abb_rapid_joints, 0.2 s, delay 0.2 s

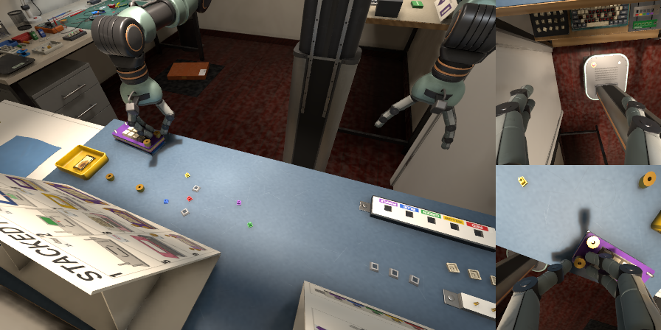R joints -8 24 103 23 -93 68, 374 -351 53, 0 0 -100, 45 -89 0, 20, tips 0 -19 145, 12 18 146, -12 18 147. L joints -46 12 132 9 -85 90, 173 263 62, -1 -1 -100, -13 -99 1, 126, tips 0 75 145, 12 -74 147, -12 -74 147. Torso joints 902. Base. Camera 749 74 471, -61 -27 -75, -37 93 -3
T_ROB_R: MoveAbsJ [-8.3,23.7,102.7,23.4,-93.3,68.1], vmax, fine, tool0;
T_ROB_R: g_MoveTo 20.0;
T_ROB_R: Set_thumb [0.0,-18.8,145.3];
T_ROB_R: Set_index [11.5,18.3,146.2];
T_ROB_R: Set_middle [-11.5,18.4,146.7];
T_ROB_L: MoveAbsJ [-46.2,11.8,131.9,8.6,-85.5,90.3], vmax, fine, tool0;
T_ROB_L: g_MoveTo 126.1;
T_ROB_L: Set_thumb [0.0,75.1,145.4];
T_ROB_L: Set_index [11.5,-74.1,146.5];
T_ROB_L: Set_middle [-11.5,-74.1,146.5];
Set_torso [902.3];
Set_base [0.0,0.0,0.0];

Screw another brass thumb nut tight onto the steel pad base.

T_ROB_R: MoveAbsJ [-8.9,24.5,103.1,24.1,-93.0,17.8], vmax, fine, tool0;
T_ROB_R: g_MoveTo 20.6;
T_ROB_R: Set_thumb [0.0,-18.1,145.3];
T_ROB_R: Set_index [11.5,18.7,146.3];
T_ROB_R: Set_middle [-11.5,19.0,147.1];
Set_base [0.0,0.1,0.0];
